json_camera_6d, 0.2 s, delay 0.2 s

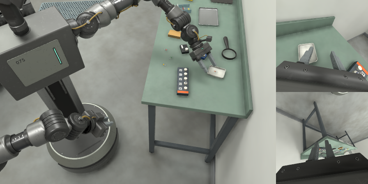R -130 128 975, 46 3 89, -69 -61 38, 20. L 382 -132 1196, 54 83 9, -77 54 -35, 58. Camera 1811, -5 -58 -81
{"right": {"position": [-0.130, 0.128, 0.975], "rotation": [-0.555, 0.791, 0.258, -0.694, -0.611, 0.381], "gripper": 0.020}, "left": {"position": [0.382, -0.132, 1.196], "rotation": [0.341, -0.126, -0.931, -0.767, 0.536, -0.353], "gripper": 0.058}}

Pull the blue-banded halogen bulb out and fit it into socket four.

{"right": {"position": [-0.130, 0.128, 0.975], "rotation": [-0.555, 0.790, 0.259, -0.693, -0.612, 0.381], "gripper": 0.020}, "left": {"position": [0.311, -0.110, 1.181], "rotation": [0.168, -0.150, -0.974, -0.918, 0.337, -0.210], "gripper": 0.060}}
